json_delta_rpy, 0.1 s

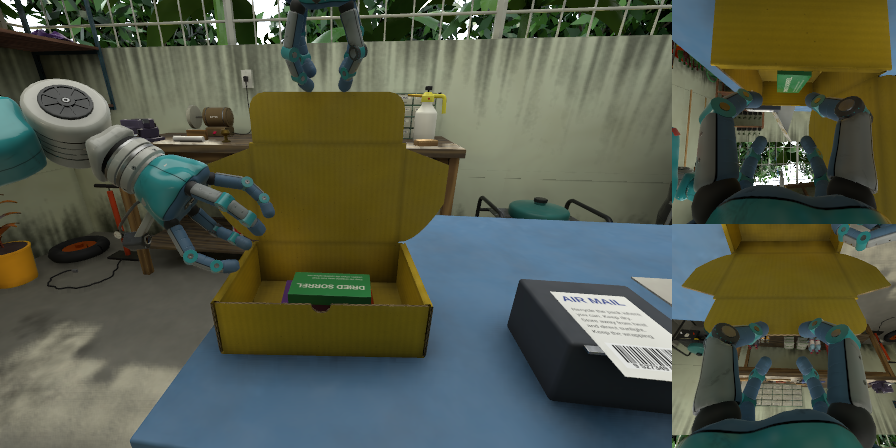R 591 12 308, 43 -2 -90, 66 69 29, 48, tips 0 -31 123, 30 0 123, 0 31 123, -31 0 123. L 500 106 125, -1 -81 -59, 70 42 -58, 64, tips 0 39 123, 39 0 123, 0 -39 123, -38 0 123. Base. Head 0 22. Camera 170 0 275, 93 0 -38, 0 -100 0

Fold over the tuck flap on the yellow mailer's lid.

{"right": {"position": {"x": 0.0, "y": 0.1, "z": -1.0}, "thumb": {"thumb_x": 0.0, "thumb_y": 2.5, "thumb_z": 0.5}, "index": {"index_x": -1.9, "index_y": 0.0, "index_z": -0.1}, "middle": {"middle_x": 0.0, "middle_y": -2.4, "middle_z": -0.1}, "ring": {"ring_x": 1.9, "ring_y": 0.0, "ring_z": 0.2}}}
